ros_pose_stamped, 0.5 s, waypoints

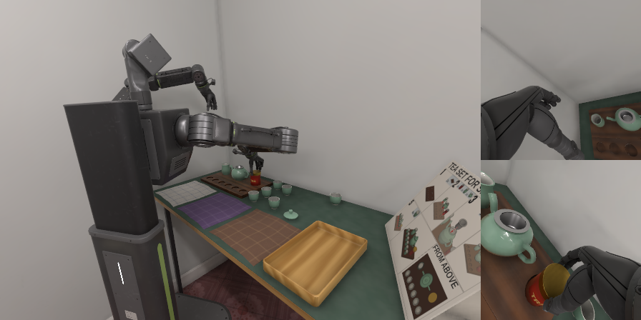R 541 -256 89, 0 1 -100, 96 -28 0, 57, tips 12 3 104, 20 73 105, 5 73 105, -8 36 47, -18 35 43. L 568 -18 439, 0 0 -100, -100 0 0, 81, tips 13 10 103, 18 -89 104, 3 -90 105, -11 -90 102, -24 -88 86. Base. Camera -581 -550 483, 91 31 -27, 30 -95 -6
right_pose: {position: {x: 0.5415, y: -0.2561, z: 0.0886}, orientation: {x: -0.800, y: -0.600, z: -0.002, w: 0.002}}
right_gripper: {position: 0.0569}
right_thumb: {thumb_x: 0.0119, thumb_y: 0.0035, thumb_z: 0.1043}
right_index: {index_x: 0.0199, index_y: 0.0727, index_z: 0.1053}
right_middle: {middle_x: 0.0054, middle_y: 0.0733, middle_z: 0.1050}
right_ring: {ring_x: -0.0084, ring_y: 0.0359, ring_z: 0.0473}
right_little: {little_x: -0.0182, little_y: 0.0349, little_z: 0.0427}
left_pose: {position: {x: 0.5681, y: -0.0176, z: 0.4394}, orientation: {x: 0.707, y: -0.707, z: -0.001, w: 0.000}}
left_gripper: {position: 0.0806}
left_thumb: {thumb_x: 0.0127, thumb_y: 0.0103, thumb_z: 0.1033}
left_index: {index_x: 0.0177, index_y: -0.0891, index_z: 0.1042}
left_middle: {middle_x: 0.0034, middle_y: -0.0895, middle_z: 0.1052}
left_ring: {ring_x: -0.0105, ring_y: -0.0901, ring_z: 0.1021}
left_little: {little_x: -0.0237, little_y: -0.0879, little_z: 0.0857}
base: {forward: 0.0000, left: 0.0000, turn_left: 0.000}

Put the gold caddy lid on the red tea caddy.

right_pose: {position: {x: 0.5412, y: -0.2555, z: 0.0823}, orientation: {x: -0.800, y: -0.600, z: -0.002, w: 0.002}}
right_gripper: {position: 0.0423}
right_thumb: {thumb_x: 0.0126, thumb_y: 0.0197, thumb_z: 0.1034}
right_index: {index_x: 0.0191, index_y: 0.0637, index_z: 0.1051}
right_middle: {middle_x: 0.0051, middle_y: 0.0662, middle_z: 0.1041}
right_ring: {ring_x: -0.0086, ring_y: 0.0353, ring_z: 0.0472}
right_little: {little_x: -0.0179, little_y: 0.0349, little_z: 0.0426}
left_pose: {position: {x: 0.5681, y: -0.0175, z: 0.4393}, orientation: {x: 0.707, y: -0.707, z: -0.001, w: -0.001}}
base: {forward: 0.0002, left: 0.0000, turn_left: 0.000}
